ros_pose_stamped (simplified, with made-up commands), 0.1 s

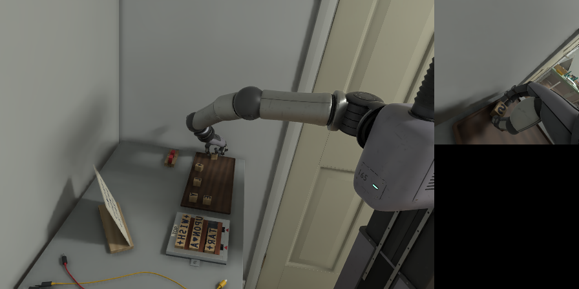R 292 -582 827, -4 -24 -97, -100 -4 5, 29, tips 13 18 104, 20 60 105, 5 60 105, -9 34 55. Base. Camera 681 500 1495, -30 -82 -48, -95 27 14
pose: {position: {x: 0.2923, y: -0.5825, z: 0.8266}, orientation: {x: 0.717, y: -0.687, z: 0.069, w: 0.101}}
gripper: {position: 0.0290}
thumb: {thumb_x: 0.0125, thumb_y: 0.0184, thumb_z: 0.1041}
index: {index_x: 0.0198, index_y: 0.0600, index_z: 0.1048}
middle: {middle_x: 0.0054, middle_y: 0.0601, middle_z: 0.1050}
ring: {ring_x: -0.0088, ring_y: 0.0335, ring_z: 0.0549}
base: {forward: 0.0000, left: 0.0000, turn_left: 0.000}

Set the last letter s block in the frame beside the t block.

pose: {position: {x: 0.2917, y: -0.5828, z: 0.8258}, orientation: {x: 0.716, y: -0.687, z: 0.070, w: 0.101}}
gripper: {position: 0.0279}
thumb: {thumb_x: 0.0124, thumb_y: 0.0199, thumb_z: 0.1041}
index: {index_x: 0.0198, index_y: 0.0585, index_z: 0.1048}
middle: {middle_x: 0.0054, middle_y: 0.0581, middle_z: 0.1050}
ring: {ring_x: -0.0088, ring_y: 0.0335, ring_z: 0.0550}
